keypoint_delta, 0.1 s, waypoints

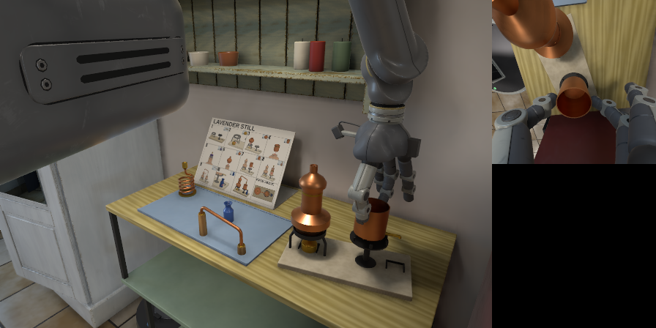R 249 331 578, 0 100 0, 73 0 68, 57, tips 0 -41 175, 30 99 175, 0 39 178, -30 99 175. Base. Camera 484, -1 38 93, 100 2 0

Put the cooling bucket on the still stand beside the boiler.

R499510500513500509492499490t500514497i500500500m500480495r500500500 B500500500
